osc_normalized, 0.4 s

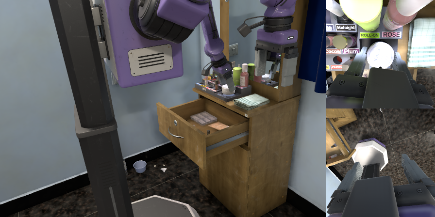R 365 -214 919, 0 0 -100, 0 -100 0, 94. L 516 250 714, 34 -1 -94, -2 -100 0, 61. Base. Camera -116 -764 1159, 26 87 -41, 94 -33 -9

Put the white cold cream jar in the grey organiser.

[0.000, 0.000, 0.000, 0.000, 0.000, 0.000, -1.00, 0.002, 0.001, -0.036, 0.000, 0.000, 0.000, -0.08, 0.000, 0.000, 0.000]
